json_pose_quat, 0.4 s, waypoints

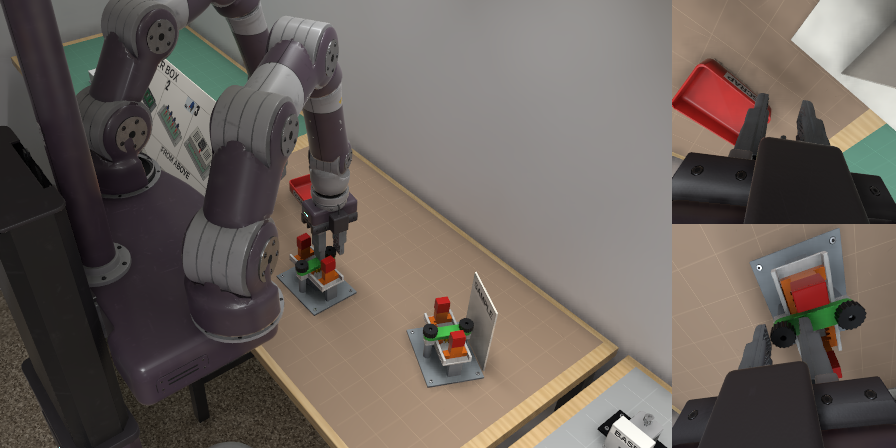R 369 7 79, 0 0 -100, -99 15 0, 32. L 417 277 92, 0 1 -100, -45 89 1, 32. Base. Camera -242 -798 1001, 47 60 -65, 79 -61 1
{"right": {"position": [0.369, 0.007, 0.079], "rotation": [0.001, 0.653, -0.757, -0.001], "gripper": 0.032}, "left": {"position": [0.417, 0.277, 0.092], "rotation": [0.000, -0.232, 0.973, 0.003], "gripper": 0.032}, "base": [0.000, 0.000, 0.000]}

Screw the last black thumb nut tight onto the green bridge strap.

{"right": {"position": [0.369, 0.007, 0.080], "rotation": [0.002, 0.918, -0.397, -0.005]}, "left": {"position": [0.417, 0.278, 0.092], "rotation": [0.001, -0.232, 0.973, 0.003]}}
